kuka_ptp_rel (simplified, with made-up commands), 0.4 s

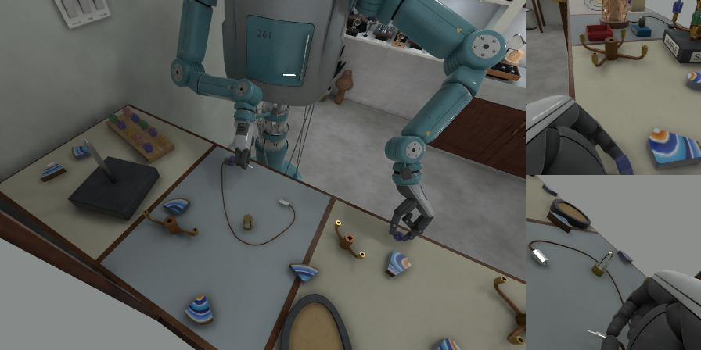R joints 24 17 -63 111 -20 -78 69, 423 -20 854, 24 10 -96, 97 -1 24, 0, tips 18 36 106, 19 53 108, 6 43 67. L joints 68 63 -100 93 20 -53 164, 537 435 852, 58 -26 -77, -18 -97 19, 9, tips 15 -29 125, 16 -63 126, 6 -44 64. Torso joints 353. Base. Camera 895 113 1415, -63 -10 -77, -23 97 6

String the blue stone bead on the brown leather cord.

R: PTP_REL {A1 3.18, A2 -3.46, A3 -6.24, A4 -2.37, A5 -9.73, A6 -8.02, A7 -6.50}
R: GRIP(0.2)
L: PTP_REL {A1 -14.11, A2 2.43, A3 12.70, A4 7.22, A5 -12.88, A6 8.94, A7 -0.19}
L: GRIP(0.0)
SET_torso({t1 -0.9})
